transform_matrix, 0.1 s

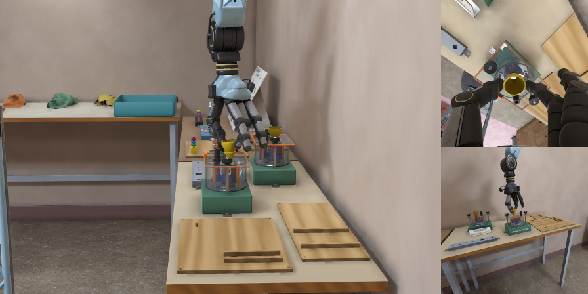R 547 -87 168, 2 -7 -100, 42 -91 7, 39, tips 0 -32 175, 30 94 176, 0 30 177, -30 95 177. Camera 5 -1648 484, 31 93 -20, 95 -31 0
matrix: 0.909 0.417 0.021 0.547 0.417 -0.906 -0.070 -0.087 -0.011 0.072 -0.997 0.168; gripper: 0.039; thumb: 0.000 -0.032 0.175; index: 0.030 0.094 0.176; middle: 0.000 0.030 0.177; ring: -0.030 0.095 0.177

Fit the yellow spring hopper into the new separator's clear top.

matrix: 0.909 0.417 0.021 0.546 0.417 -0.906 -0.070 -0.086 -0.010 0.073 -0.997 0.167; gripper: 0.024; thumb: 0.000 -0.014 0.171; index: 0.030 0.094 0.177; middle: 0.000 0.004 0.169; ring: -0.030 0.094 0.177
